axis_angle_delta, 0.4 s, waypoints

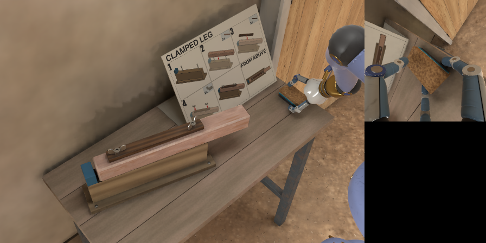R 563 -179 32, 64 -9 -76, -76 11 -64, 78, tips 0 -47 146, 41 23 147, -41 24 147. Base. Camera 76 852 1153, 47 -45 -76, -70 -71 -1

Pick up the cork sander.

position: 0.0 0.0 0.0; gripper: 6.3; thumb: 0.0 0.9 0.0; index: -0.6 -0.3 0.0; middle: 0.8 -0.4 0.0
base: 0.0 0.0 0.0
